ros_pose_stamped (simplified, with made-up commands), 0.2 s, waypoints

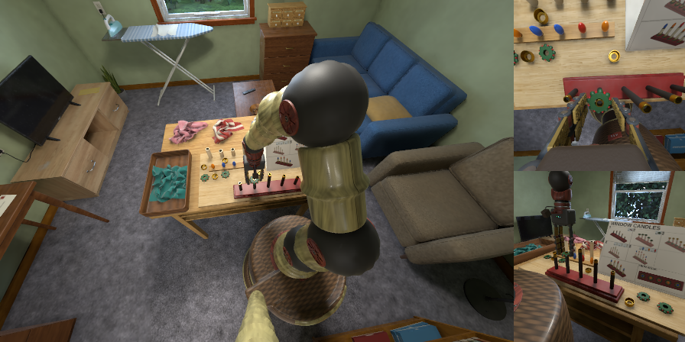R 417 -19 159, 0 0 -100, -34 -94 0, 51. Camera 37 160 925, 46 -24 -85, -45 -89 0
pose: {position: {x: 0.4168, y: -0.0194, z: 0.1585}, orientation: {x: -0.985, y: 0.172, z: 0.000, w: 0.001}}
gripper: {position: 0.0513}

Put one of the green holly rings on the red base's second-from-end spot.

pose: {position: {x: 0.4161, y: -0.0191, z: 0.1493}, orientation: {x: -0.985, y: 0.172, z: 0.000, w: 0.002}}
gripper: {position: 0.0414}
